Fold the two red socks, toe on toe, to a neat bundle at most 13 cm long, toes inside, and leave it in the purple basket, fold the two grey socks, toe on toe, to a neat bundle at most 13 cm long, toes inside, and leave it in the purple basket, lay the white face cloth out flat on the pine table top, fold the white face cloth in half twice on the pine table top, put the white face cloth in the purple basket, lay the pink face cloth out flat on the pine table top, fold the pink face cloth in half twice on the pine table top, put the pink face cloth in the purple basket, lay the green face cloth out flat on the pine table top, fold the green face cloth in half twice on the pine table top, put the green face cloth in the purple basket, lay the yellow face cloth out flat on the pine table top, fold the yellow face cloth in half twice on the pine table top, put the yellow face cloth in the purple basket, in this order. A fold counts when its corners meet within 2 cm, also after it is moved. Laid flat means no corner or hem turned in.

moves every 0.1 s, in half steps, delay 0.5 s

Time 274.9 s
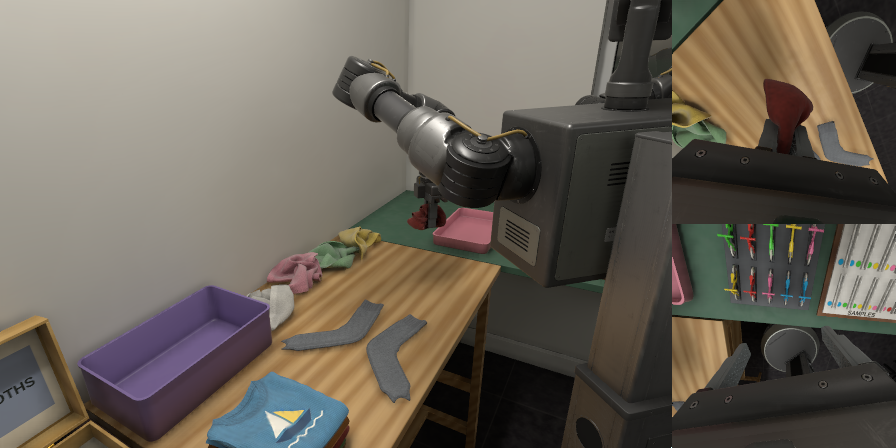C522 R668622543500600500597500475100e724531536 L561619530500600500519500402015e512521506

B496500492
B494500488
B493500486
B493500485
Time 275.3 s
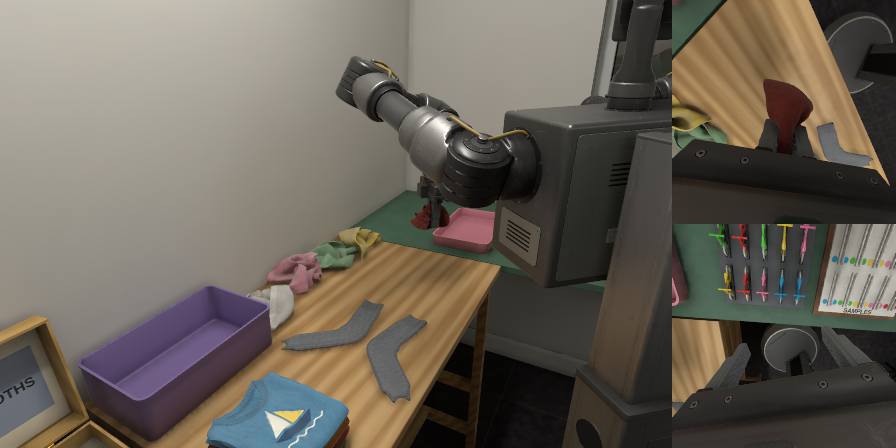C522 R670622541500600500597500474100e726531533 L562619530500600500517500401015e514521506

B494500486
B495500489
B496500493
hold
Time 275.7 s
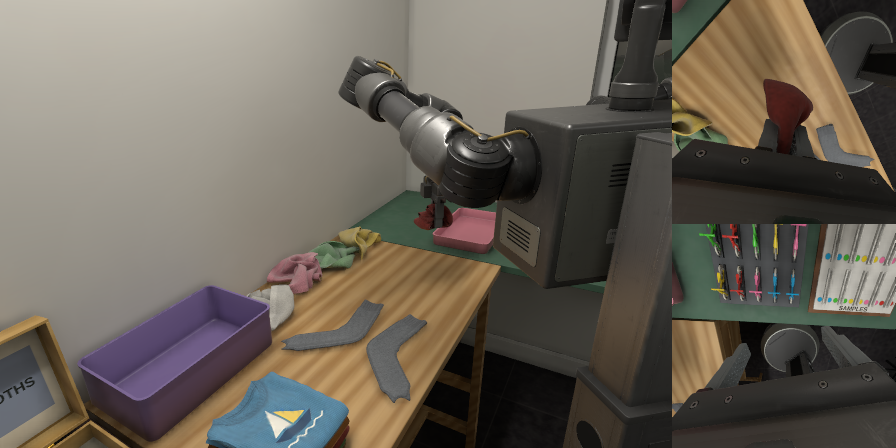C522 R673622538500600500596500471100e728531530 L565619530500600500515500401015e516521507

B500500504
B500500511
B500500519
B500500526
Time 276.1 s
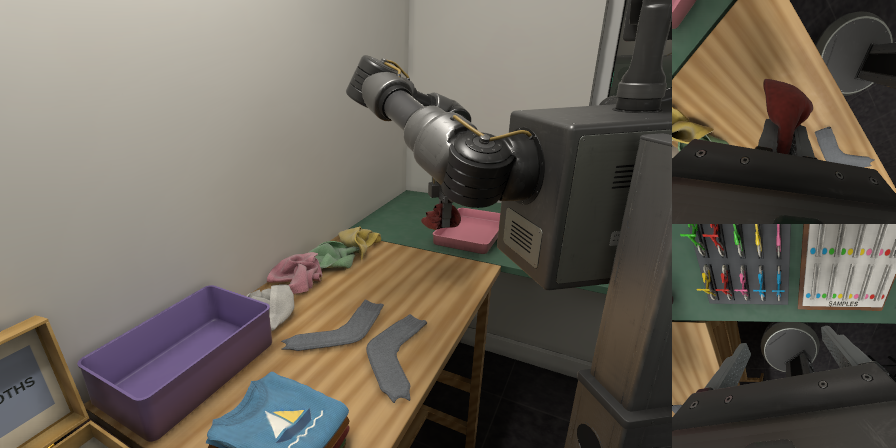C522 R678622534500600500595500468100e733531523 L570619530500600500511500401015e520521509

L496498498 B500500533
B500500539
R498500500 L498500498 B500500545
B500500551
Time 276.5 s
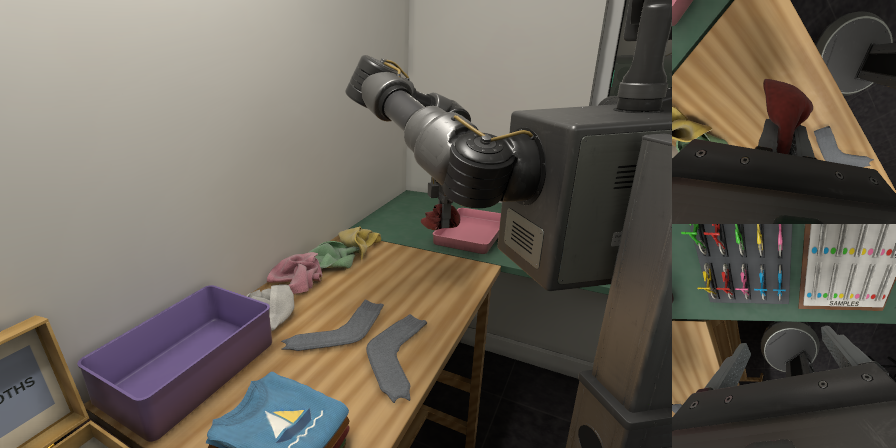C522 R677622535500600500595500469100e733531523 L569619529500600500512500401015e519521508

R498500500 B500500557
B500500562
L498500498 B500500566
R498498498 B500500570
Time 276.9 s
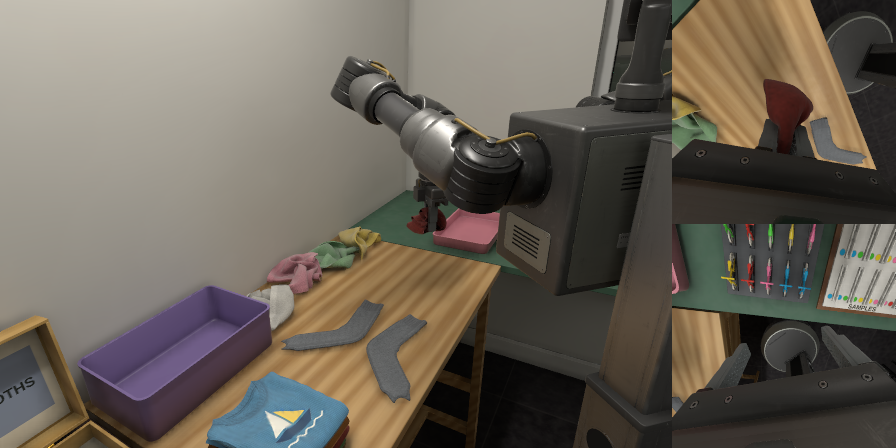C522 R664622539500600500598500479100e722531533 L557619522500600500523500403015e511521497

B500500574
B500500577
R498500500 B500500581
B500500583
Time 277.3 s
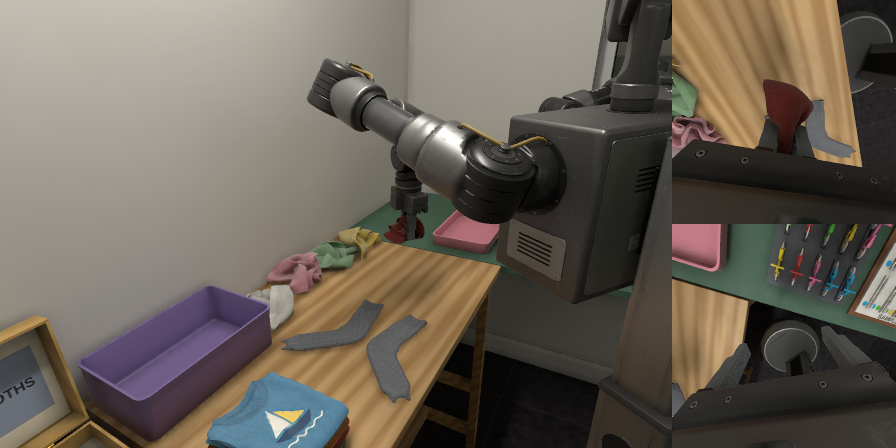C522 R642622545500600500600500497100e701531548 L540619509500600500539500408015e499521477

L498498498 B500500583
B500500584
B500500585
B500500585
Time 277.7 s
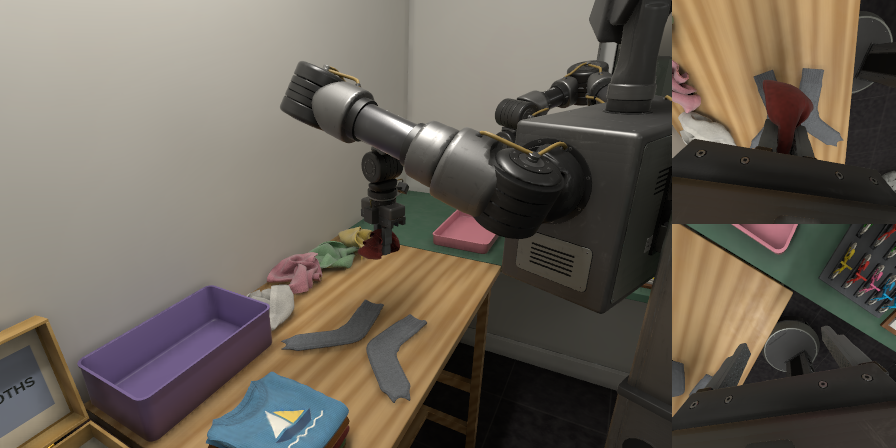C522 R612622546500600500598500519100e671531562 L521619488500600500559500419015e489521449

B501500584
B501500582
B500500580
L502500500 B500500576
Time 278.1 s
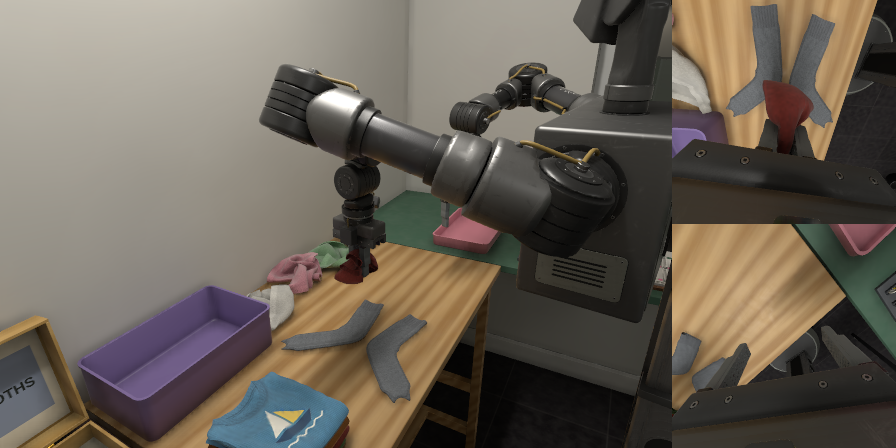C522 R580622539500600500590500543100e633531569 L506619460500600500577500436015e485521414

B500500573
B500500570
R502500502 B500500566
B500500560
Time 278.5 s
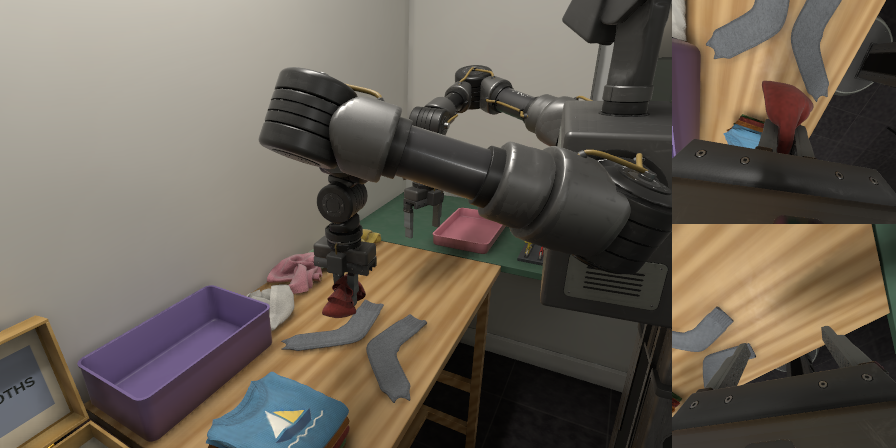C522 R551622524500600500576500564100e594531567 L499619429500600500591500458015e490521380

B500500554
B500500548
B500500542
L500500502 B500500536
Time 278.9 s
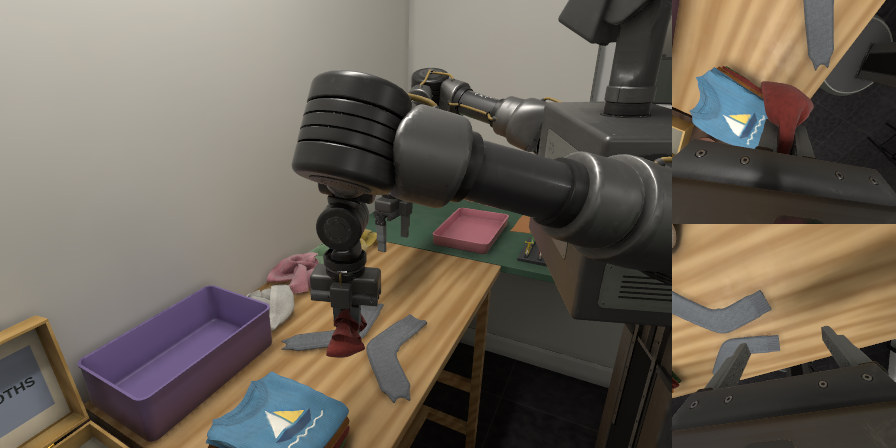C522 R530622506500600500561500579100e562531557 L500619402500600500598500478015e502521351

B500500530
R502500502 L500500502 B500500523
B500500516
L500498504 B500500509
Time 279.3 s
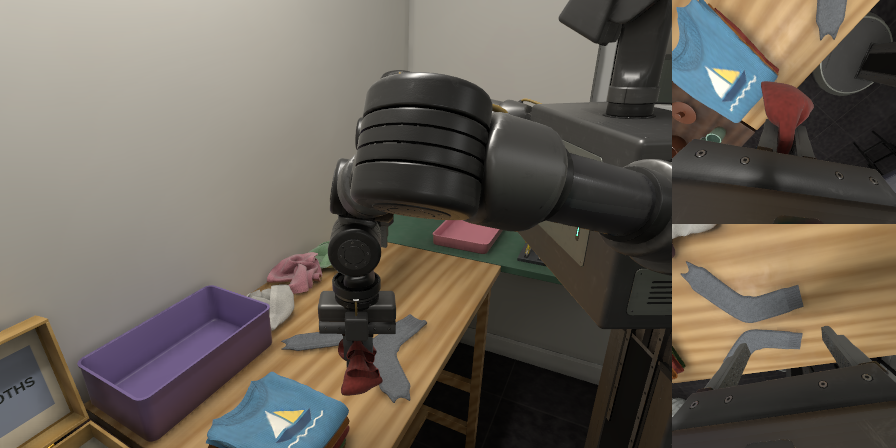C522 R517622491500600500547500588100e539531545 L504619383500600500600500494015e515521332

hold
B501500498
B503500495
B504500493
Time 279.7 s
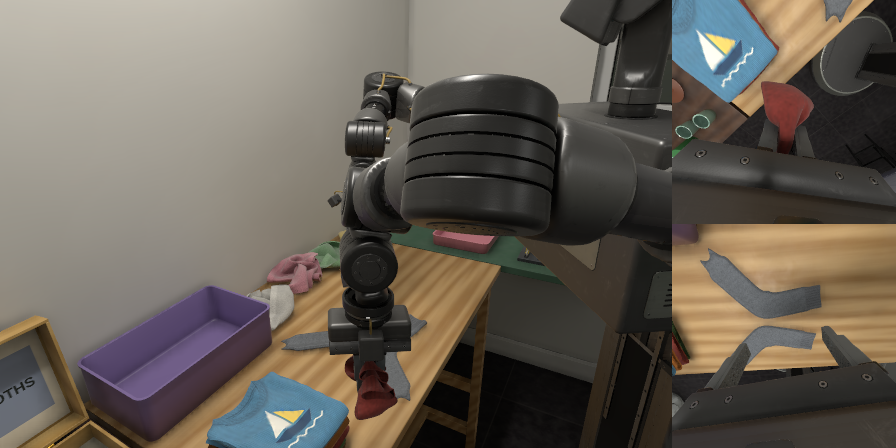C522 R511622482500600500540500592100e528531536 L507619373500600500600500503015e523521322

B505500491
B507500489
B508500487
B509500486
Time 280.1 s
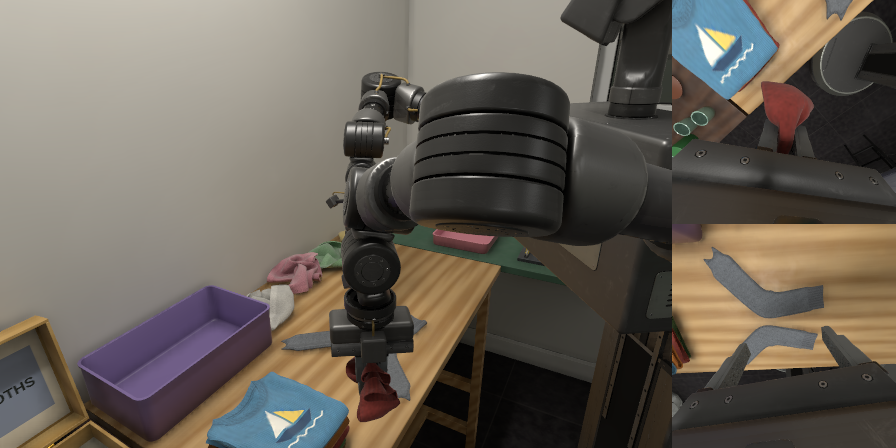C522 R511622481500600500539500592100e526531535 L507619373500600500600500503015e524521321

B509500485
B510500485
B510500484
B511500483
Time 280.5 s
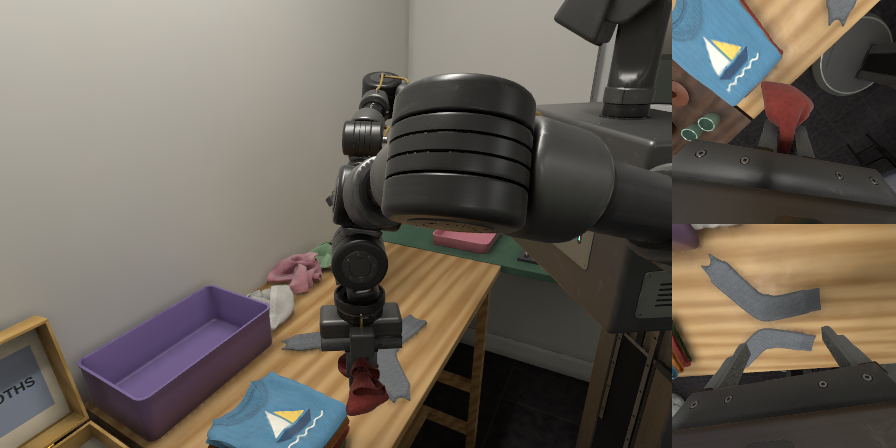C522 R510622484500600500542500591100e527531537 L503619376500600500600500500015e520521324

B510500483
L500500500 B510500484
B510500485
B509500486
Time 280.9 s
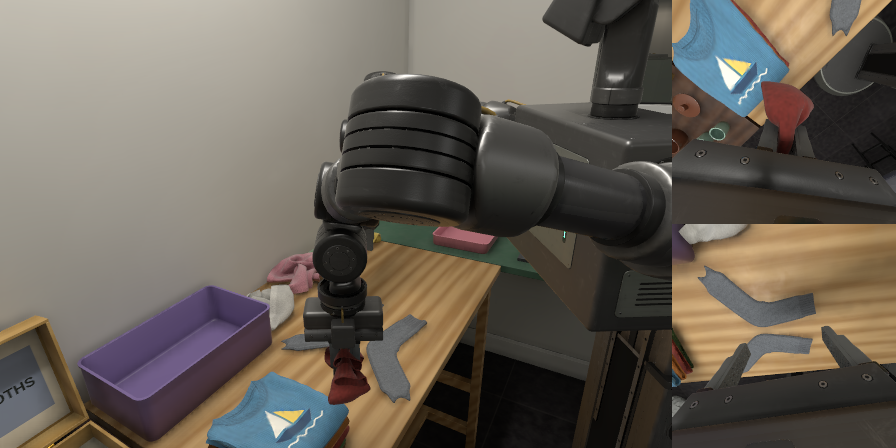C522 R509622489500600500546500589100e528531541 L497619381500600500600500496015e512521328

B508500487
B507500489
B506500491
B505500493
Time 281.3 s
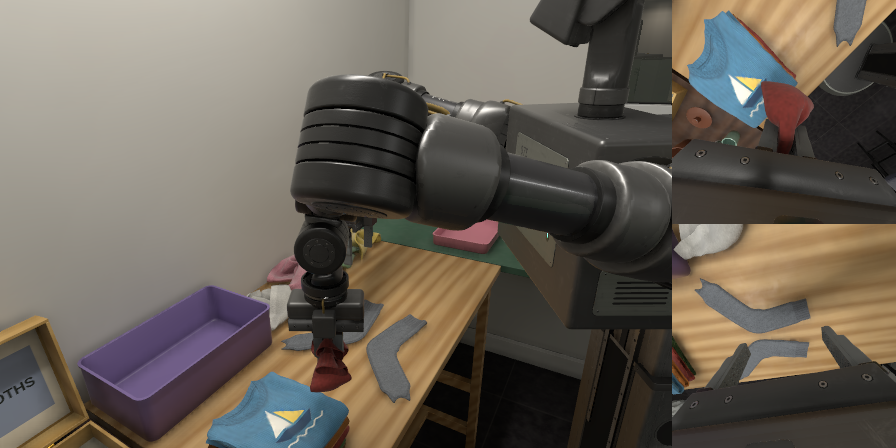C522 R508622494500600500550500587100e530531546 L491619388500600500600500491015e503521333

B504500494
hold
B502500496
R502498500 B509500486
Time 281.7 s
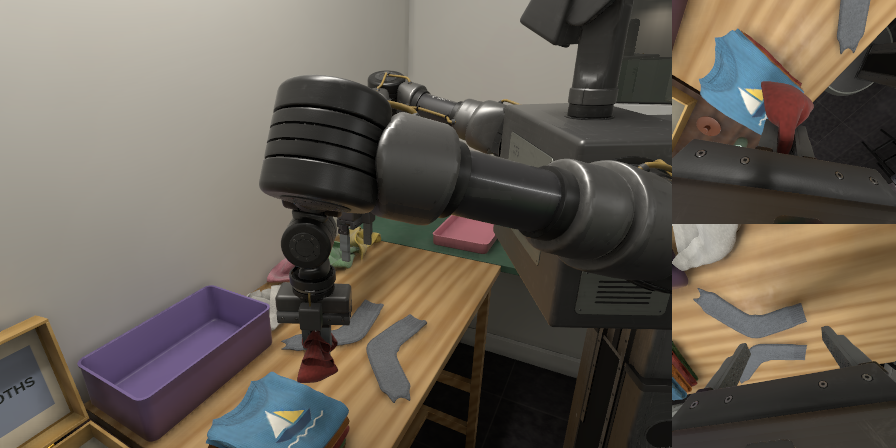C522 R508622498500600500553500585100e532531549 L487619392500600500599500487015e496521338

B521499468
R498502504 L496502504 B531498451
B537498442
R496506508 L494502508 B539498441
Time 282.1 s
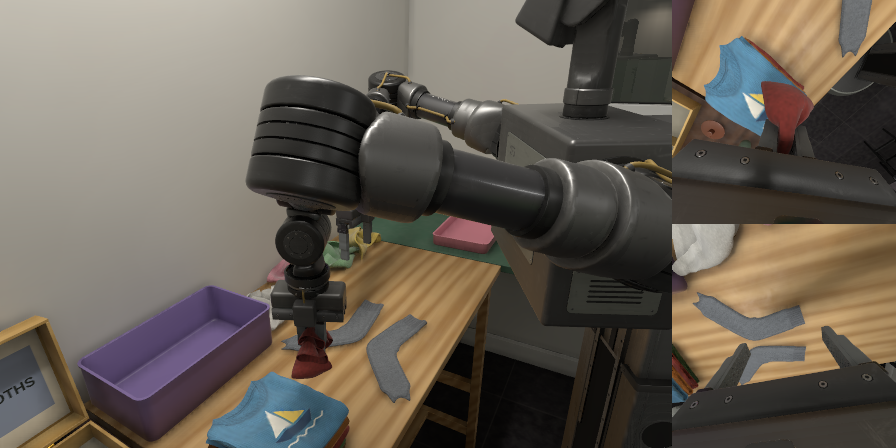C522 R507622500500600500554500584100e532531551 L485619394500600500599500486015e493521340

B535498446
B527499457
B516499475
L506498494
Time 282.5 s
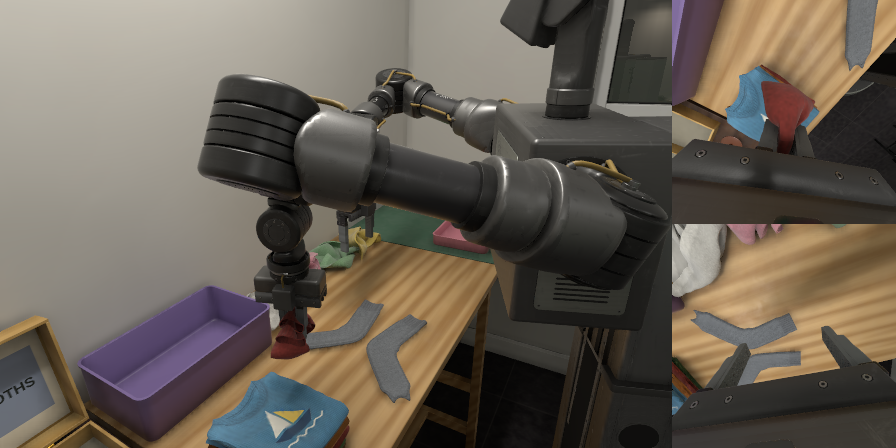C522 R508621512500600500563500577100e537531558 L474619409500600501597500475015e479521352

R502496492 L504498492
Re496492496
R500498498
hold
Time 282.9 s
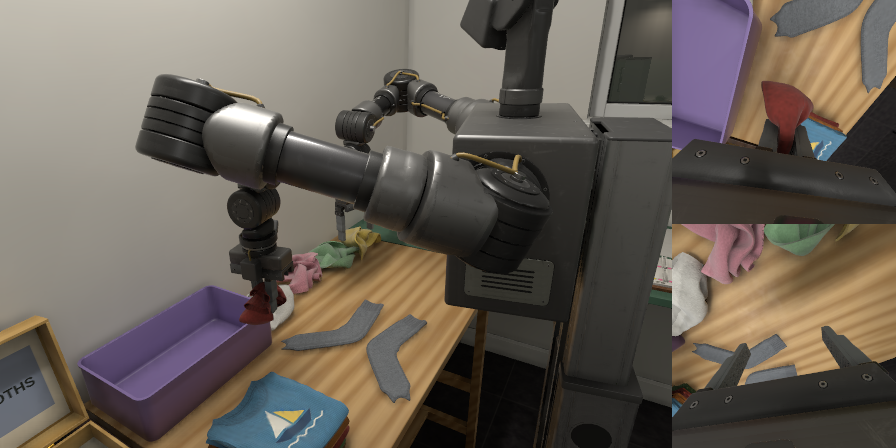C522 R509622529500600500574500567100e546531571 L460619432501600500592499461015e456521376

hold
hold
hold
hold
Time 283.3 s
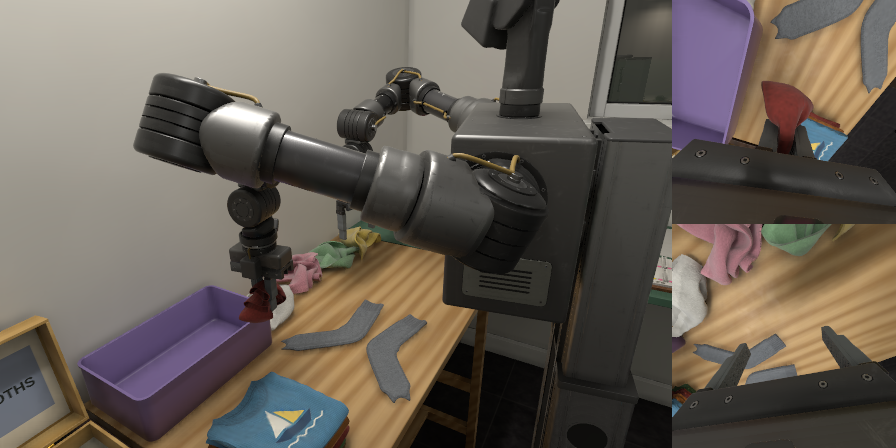C522 R509622528500600500574500567100e546531571 L460619432500600500592500461015e454521378

hold
hold
hold
hold
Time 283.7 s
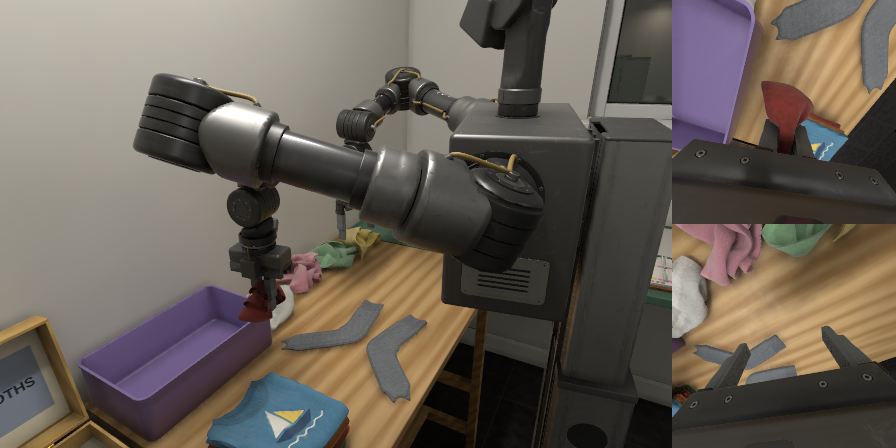C522 R509622529500600500574500567100e546530571 L460619432500600500592500461015e454521378

hold
hold
hold
L480504499502502504500
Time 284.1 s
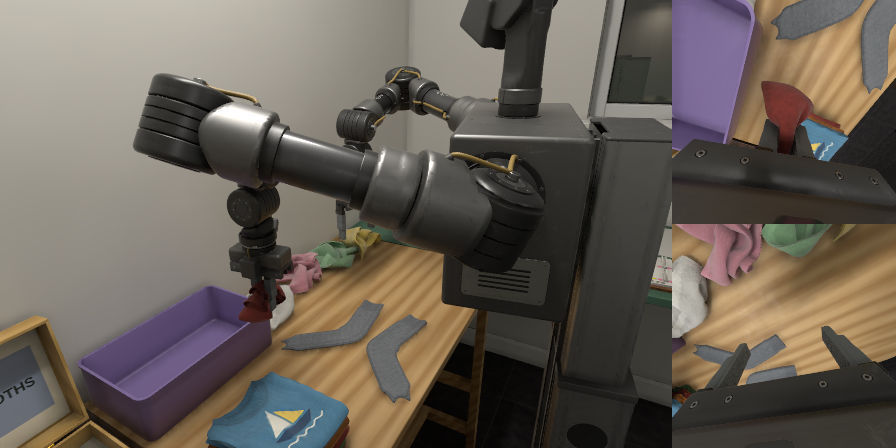C522 R509622529500600500574500567100e546530571 L460619432500600500592500461015e454521378

L456506498504504506500
L434510496506506508500
L420510495506506510500
L410514493506506510500
L402514494506506510500
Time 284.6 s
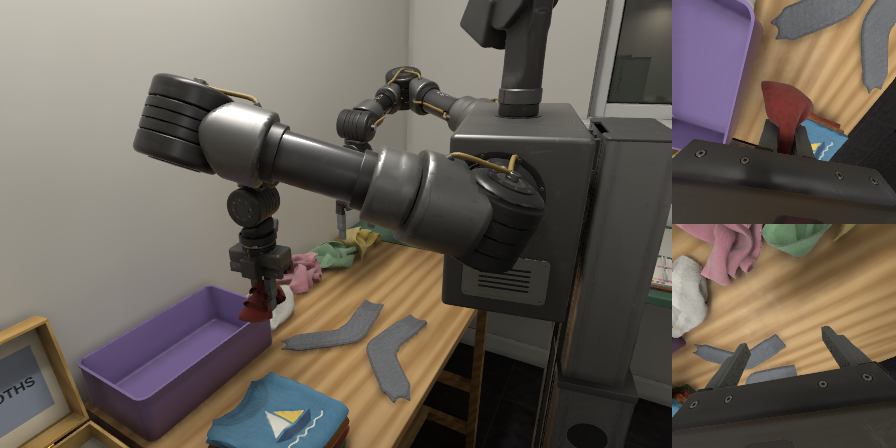C522 R509622529500600500574500567100e546530571 L460619432500600500592500461015e454521378

L396516492504508510500
L392516494506508510500
L390516494506506510500
L392518492506506510500e496518508
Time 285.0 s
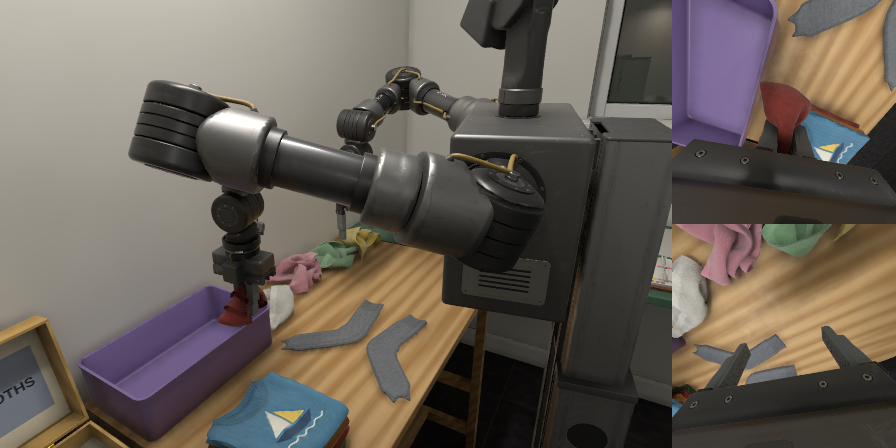C522 R509622529500600500574500567100e546530571 L449621432495600503591505458015e453523375

L396518494506506510500e495522514
L400518494506506510500e494532512
L412520497506506510500e492544508
L422522497506506510500e494540508
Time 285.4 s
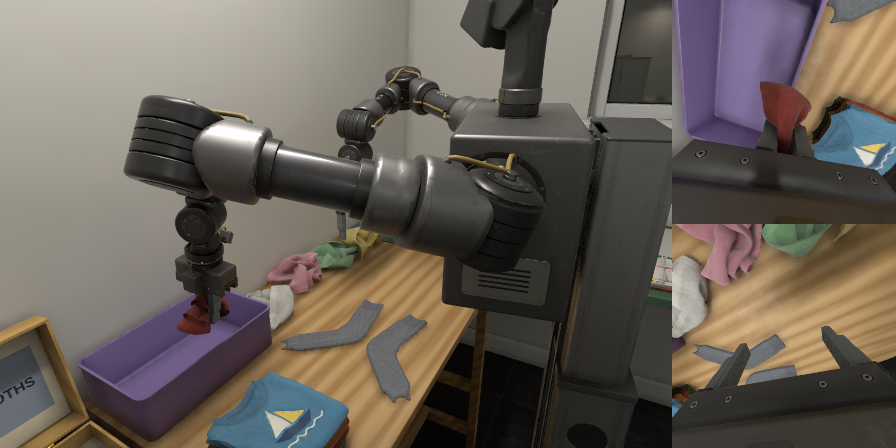C522 R509622529500600500574500567100e546530571 L429624431490599507588512454015e451527373

L442526500504504508500e495536514
L458532500502504506500e497534516
L468536501
L472540499500502504500
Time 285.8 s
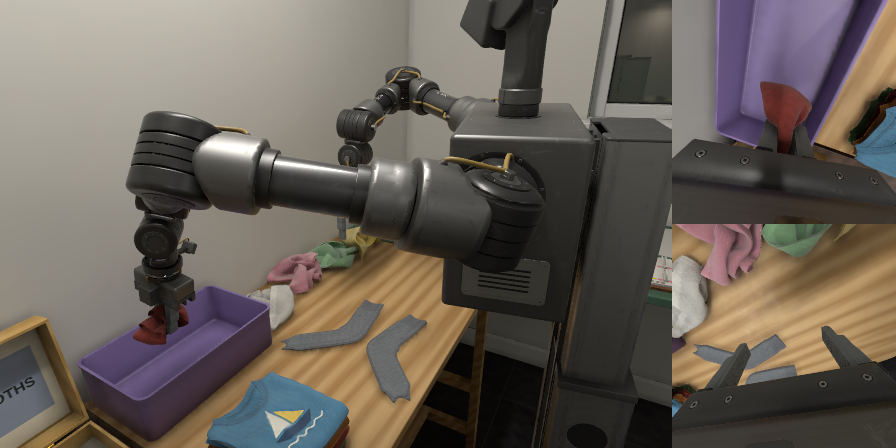C522 R509622529500600500574500567100e546530571 L408628429484598511585519451015e450532375

L472542501502502504500
L474544499502502504500
L478544499
L482542503500504502500
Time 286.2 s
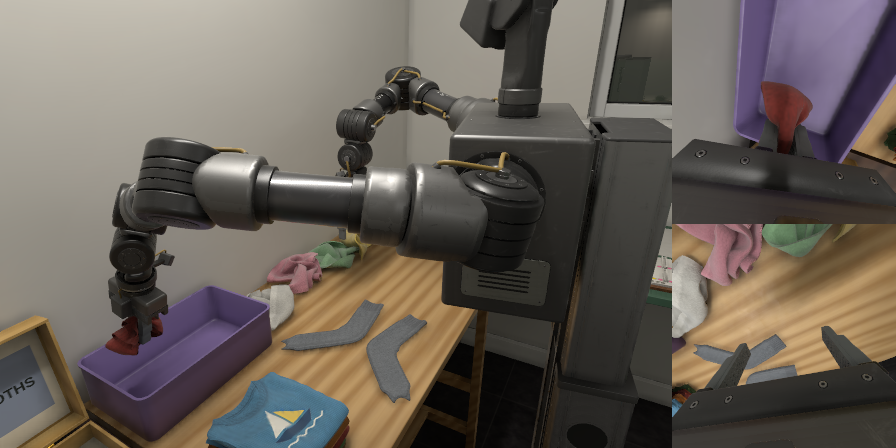C522 R509622529500600500574500567100e546530571 L396633429480597514582525449014e449540378

L486542503500502502500
L490544504
L494544504
L496546504
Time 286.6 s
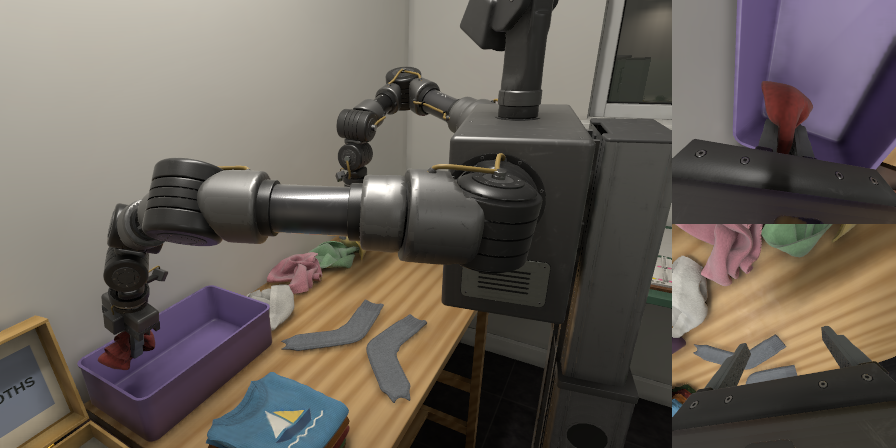C522 R509622529500600500574500567100e546530571 L390641429478596515581526448014e449548382

L496544504
L496542504
L496534502
L498528502
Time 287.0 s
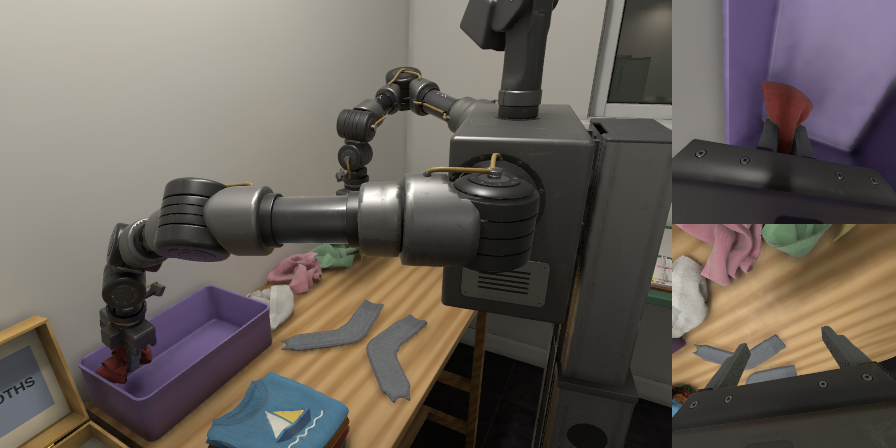C522 R509622529500600500574500567100e546530571 L387650429477596515580527447014e450555386

L498514500
hold
hold
L500500500
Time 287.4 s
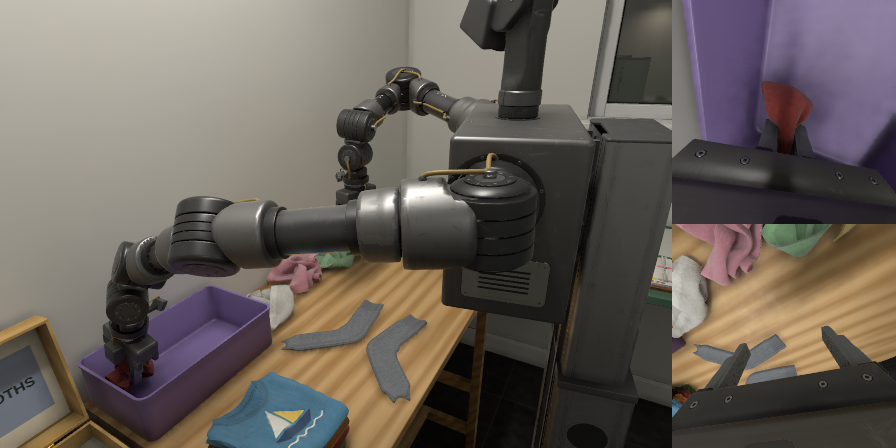C522 R509622529500600500574500567100e546530571 L386658430477596515580527447014e451563390

hold
L500500500500502500540
L500500500500502500540
L500498500500500500540
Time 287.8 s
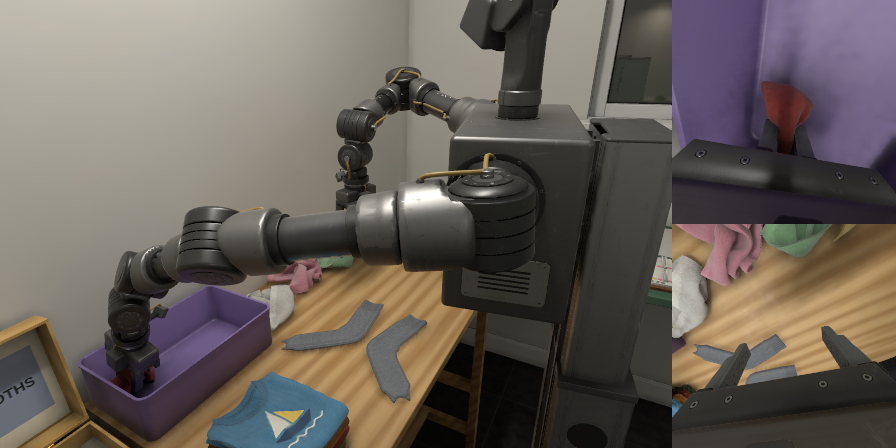C522 R509622529500600500574500567100e546530571 L386662430477596515580527447014e452567392

L500498500500500500535
hold
L500500500
hold
hold
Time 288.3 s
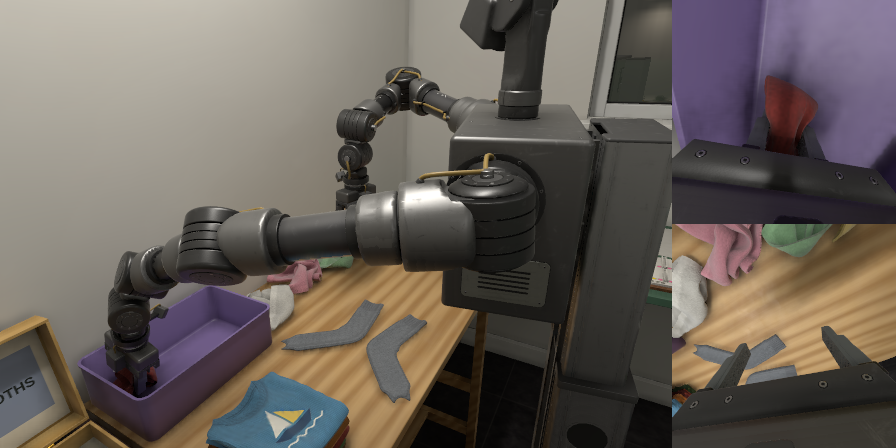C522 R509622529500600500574500567100e546530571 L386662430477596515580527446040e452567392

hold
hold
L502492498
L504482498
L504472496
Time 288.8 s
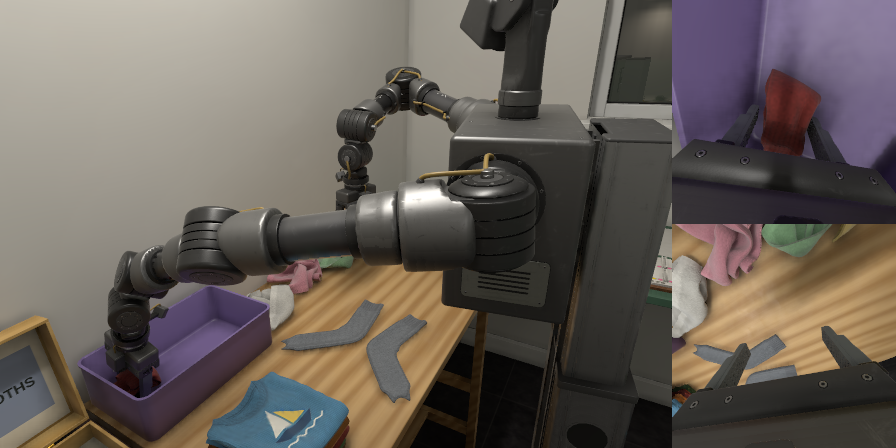C522 R509622529500600500574500567100e546530571 L386662430477596515580527446068e452567393

L506470494
L508464494
L510462494
L510460494
L510460494
L514454495500498498500
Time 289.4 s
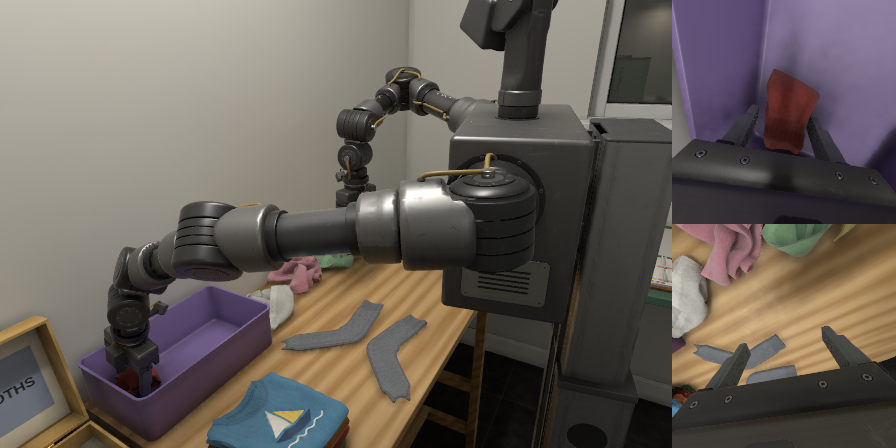C522 R509622529500600500574500567100e546530571 L386660430477596515580527446068e451564390

L518446497498498496500
L524442499498498496500
L528438503498498496500
L530438503498496494500
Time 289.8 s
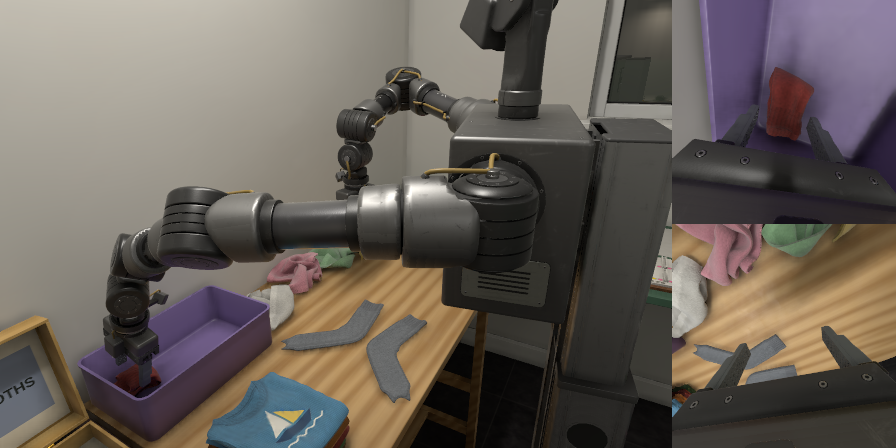C522 R509622529500600500574500567100e546530571 L388652429477596515580528446068e450557385

L528440503496496494500
L524450503496498494500
L518460503
L512478500
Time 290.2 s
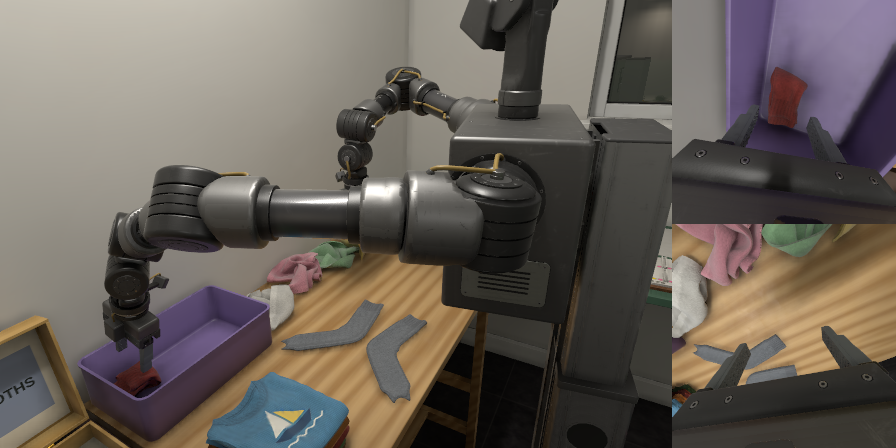C522 R509622529500600500574500567100e546530571 L391642428478597514581526447068e449548381

L504490498500498498500
hold
hold
hold
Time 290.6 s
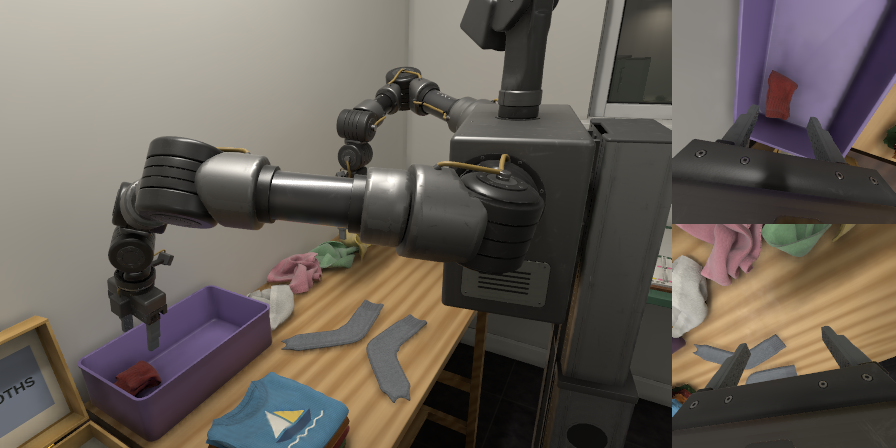C522 R509622529500600500574500567100e546530571 L397631429481597512583522448068e450538379

L512496502498488496497
L524492505498476492496
L534488507496468490500
L538486507496468490496
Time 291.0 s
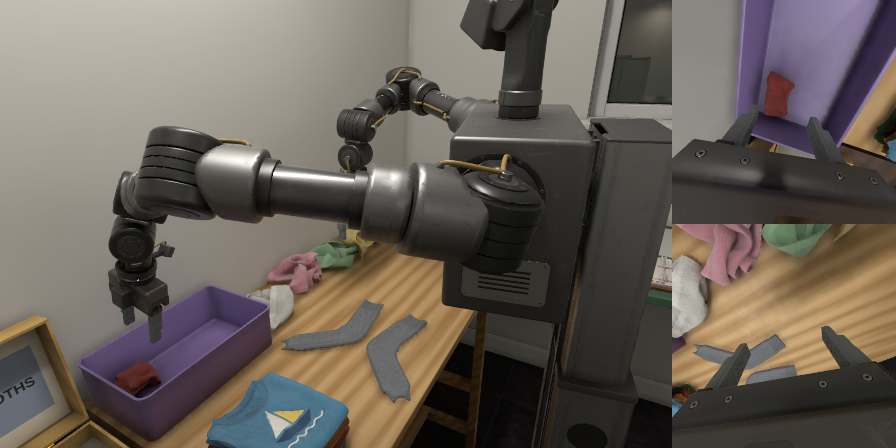C522 R509622529500600500574500567100e546530571 L398628429482598512583521449068e450536379

L544482510496468490500
L548480510498468490500
L552480510498468490500
L554482508498468490496
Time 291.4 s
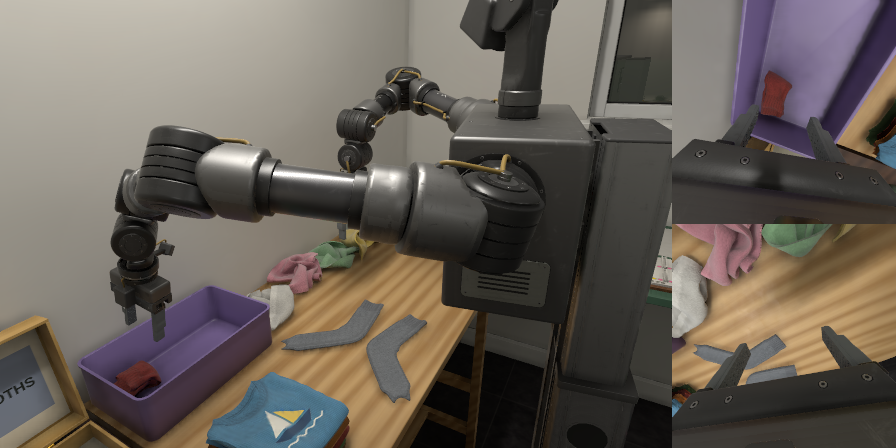C522 R509622529500600500574500567100e546530571 L400627429484598510587519455065e450536380

L556482510496468490500
L554484508496468490500
L552486508496468490500
L548490504498468490496
